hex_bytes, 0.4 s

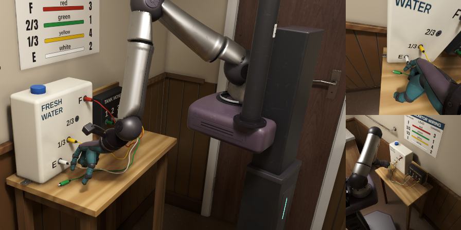R -245 565 939, -33 92 -22, -62 -3 79, 47, tips 15 4 123, 15 90 124, 7 43 74, -10 41 66, -21 39 59. Base. Camera 1420, 3 35 94, 100 -8 0

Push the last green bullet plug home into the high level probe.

8768BC8828FF8506A182A800800800800800800800800800800800800800800800800800800
